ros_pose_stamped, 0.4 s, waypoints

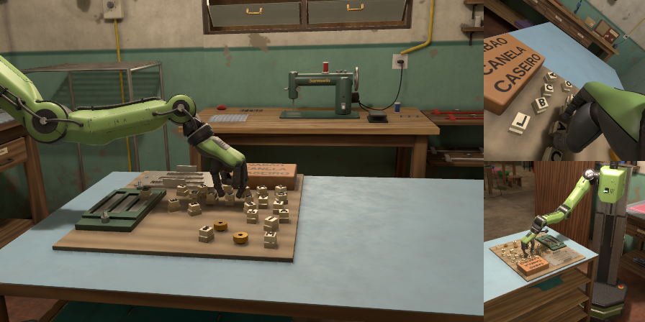R 657 -396 39, -1 0 -100, 82 -57 0, 15, tips 15 26 125, 15 68 125, 7 44 74, -10 40 66. Base. Camera 346 -1379 407, 32 91 -27, 94 -34 -3
pose: {position: {x: 0.6574, y: -0.3960, z: 0.0387}, orientation: {x: -0.887, y: -0.461, z: 0.004, w: 0.000}}
gripper: {position: 0.0152}
thumb: {thumb_x: 0.0148, thumb_y: 0.0256, thumb_z: 0.1246}
index: {index_x: 0.0154, index_y: 0.0676, index_z: 0.1254}
middle: {middle_x: 0.0067, middle_y: 0.0441, middle_z: 0.0743}
ring: {ring_x: -0.0099, ring_y: 0.0401, ring_z: 0.0658}
base: {forward: 0.0000, left: 0.0000, turn_left: 0.000}

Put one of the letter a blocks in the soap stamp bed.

pose: {position: {x: 0.6571, y: -0.3955, z: 0.0364}, orientation: {x: -0.887, y: -0.462, z: 0.004, w: -0.001}}
gripper: {position: 0.0108}
thumb: {thumb_x: 0.0148, thumb_y: 0.0306, thumb_z: 0.1246}
index: {index_x: 0.0154, index_y: 0.0637, index_z: 0.1254}
middle: {middle_x: 0.0067, middle_y: 0.0440, middle_z: 0.0744}
ring: {ring_x: -0.0099, ring_y: 0.0401, ring_z: 0.0650}
